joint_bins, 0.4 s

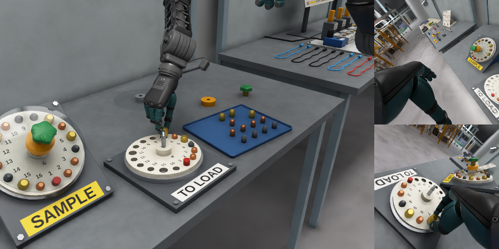R joints 21 48 -60 98 15 -43 50, 483 -215 70, 0 0 -100, 98 21 0, 7, tips 15 31 124, 16 61 126, 7 45 63, -10 43 56. L joints 27 -7 -20 122 -11 -115 15, 499 94 436, 0 0 -100, -100 0 0, 96, tips 15 12 123, 21 -106 124, 4 -106 125, -13 -107 122. Torso joints 562. Base. Camera 1038 378 507, -65 -60 -47, -68 73 1

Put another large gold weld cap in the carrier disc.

128 126 128 124 128 131 127 0 128 128 128 128 128 128 128 128 128 128 128 128 128 128 128 128 128 128 128 255 128 128 128 128 128 128 128 128 128 128 128 128 128 128 128 128
